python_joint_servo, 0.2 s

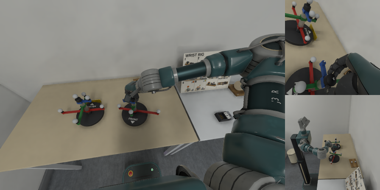R joints 106 42 -114 128 -123 50 -117, 450 -6 189, 0 0 -100, 79 61 0, 24, tips 14 27 125, 24 67 126, 6 66 126, -10 40 66, -21 39 59. Torso joints 796. Base. Head -8 52. Camera 128 -14 630, 61 -8 -79, -14 -99 0
arm.servo_j([1.848, 0.732, -1.991, 2.229, -2.146, 0.873, -2.046])
arm.gripper.move(0.024)
arm.move_thumb(0.014, 0.027, 0.125)
arm.move_index(0.024, 0.067, 0.126)
arm.move_middle(0.006, 0.066, 0.126)
arm.move_ring(-0.010, 0.040, 0.066)
arm.move_little(-0.021, 0.039, 0.059)
torso.move(0.796)
base.move(0.000, 0.000, 0.000)
head.move(-0.139, 0.907)

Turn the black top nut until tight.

arm.servo_j([1.809, 0.618, -1.936, 2.266, -2.245, 1.230, -1.529])
arm.gripper.move(0.007)
arm.move_thumb(0.017, 0.043, 0.120)
arm.move_index(0.023, 0.057, 0.123)
arm.move_middle(0.006, 0.057, 0.122)
arm.move_ring(-0.010, 0.040, 0.063)
arm.move_little(-0.021, 0.039, 0.057)
head.move(-0.138, 0.907)
